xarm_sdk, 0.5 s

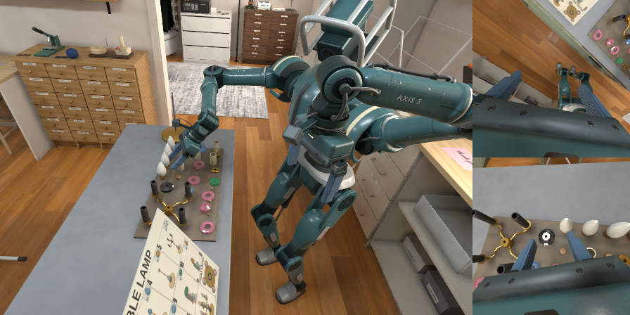R 561 -143 120, 65 -7 -76, -10 -99 0, 59. L 370 349 401, 0 0 -100, 0 -100 0, 110. Base. Camera 688 653 763, -34 -71 -62, -92 40 5
right.set_servo_cartesian([561.1, -142.6, 119.9, 180.0, -40.5, -5.8])
right.set_gripper_position(458)
left.set_servo_cartesian([370.2, 348.6, 401.3, -180.0, 0.0, 0.1])
left.set_gripper_position(850)
base.move(0.0, 0.0, 0.0)

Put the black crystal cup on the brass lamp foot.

right.set_servo_cartesian([602.6, -120.7, 96.3, 180.1, -44.9, -6.6])
left.set_servo_cartesian([370.0, 348.3, 401.6, -180.0, 0.0, 0.1])
base.move(0.0, 0.1, 0.0)
